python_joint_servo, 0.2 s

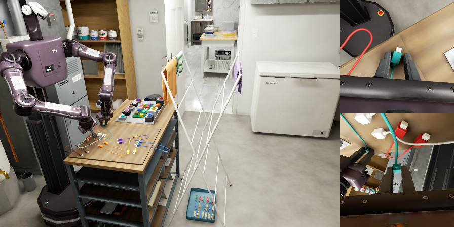R joints 52 31 -86 78 -65 25 -28, 339 -15 83, -50 62 -61, -50 -78 -38, 15. L joints 74 18 -123 83 -71 7 -50, 320 160 25, -41 20 -89, 44 90 0, 25. Torso joints 874. Base. Camera 1390 -1127 848, -35 83 -43, 93 37 -4
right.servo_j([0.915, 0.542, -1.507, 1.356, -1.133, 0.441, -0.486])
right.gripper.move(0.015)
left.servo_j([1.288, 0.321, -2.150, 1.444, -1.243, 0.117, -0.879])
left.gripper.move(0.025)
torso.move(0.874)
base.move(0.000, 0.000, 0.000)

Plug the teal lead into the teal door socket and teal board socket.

right.servo_j([0.915, 0.546, -1.505, 1.363, -1.132, 0.438, -0.483])
right.gripper.move(0.000)
left.servo_j([1.270, 0.100, -2.277, 1.146, -1.352, 0.415, -0.992])
